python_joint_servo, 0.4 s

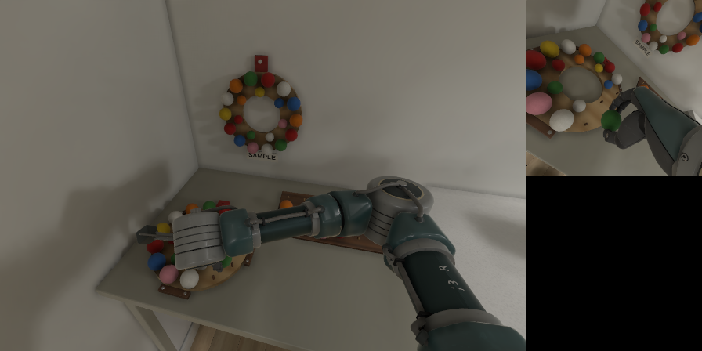R joints 84 21 -90 118 49 -104 107, 470 41 94, 0 0 -100, 97 -25 0, 36, tips 15 21 124, 24 72 125, 7 72 125, -10 43 56, -22 42 51. Torso joints 670. Base. Head -7 36. Camera 141 -13 558, 81 -10 -58, -13 -99 0
arm.servo_j([1.466, 0.358, -1.568, 2.061, 0.854, -1.815, 1.874])
arm.gripper.move(0.036)
arm.move_thumb(0.015, 0.021, 0.124)
arm.move_index(0.024, 0.072, 0.125)
arm.move_middle(0.007, 0.072, 0.125)
arm.move_ring(-0.010, 0.043, 0.056)
arm.move_little(-0.022, 0.042, 0.051)
torso.move(0.670)
base.move(0.000, 0.000, 0.000)
head.move(-0.130, 0.620)

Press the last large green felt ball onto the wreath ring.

arm.servo_j([1.482, 0.264, -1.619, 2.003, 0.866, -1.804, 1.944])
arm.gripper.move(0.021)
arm.move_thumb(0.016, 0.037, 0.121)
arm.move_index(0.023, 0.064, 0.124)
arm.move_middle(0.006, 0.065, 0.123)
arm.move_little(-0.021, 0.041, 0.051)
